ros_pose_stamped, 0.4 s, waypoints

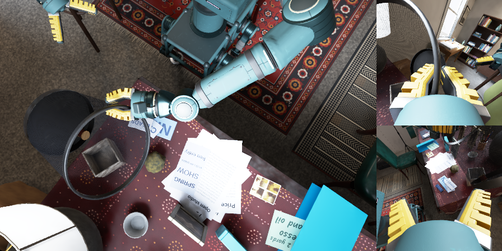R 585 -110 366, 14 82 -55, 98 -21 -6, 87. L 710 111 387, 55 -83 -12, -81 -56 18, 3. Camera 744 382 1064, -15 -11 -98, -58 82 0
right_pose: {position: {x: 0.5853, y: -0.1098, z: 0.3656}, orientation: {x: -0.694, y: -0.541, z: -0.351, w: 0.320}}
right_gripper: {position: 0.0870}
left_pose: {position: {x: 0.7103, y: 0.1110, z: 0.3866}, orientation: {x: 0.688, y: -0.293, z: 0.553, w: 0.368}}
left_gripper: {position: 0.0027}

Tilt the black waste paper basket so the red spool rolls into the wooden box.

right_pose: {position: {x: 0.5853, y: -0.1098, z: 0.3657}, orientation: {x: -0.693, y: -0.541, z: -0.351, w: 0.321}}
left_pose: {position: {x: 0.7431, y: 0.0433, z: 0.3549}, orientation: {x: 0.605, y: -0.231, z: 0.606, w: 0.462}}
left_gripper: {position: 0.0001}
